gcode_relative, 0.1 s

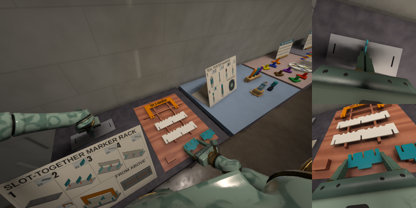R 302 -290 19, 78 26 -56, 31 -95 -1, 91. L 554 278 49, 35 25 -91, 31 -94 -14, 2. Base. Camera 124 -21 628, 66 -18 -72, -26 -97 0

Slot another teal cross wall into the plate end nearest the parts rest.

T1 G91 G1 X0.0 Y0.0 Z0.0 A0.0 B0.0 C0.0 S81.9
T2 G91 G1 X-0.9 Y1.9 Z-3.5 A-2.0 B-0.8 C-0.2 S0.2
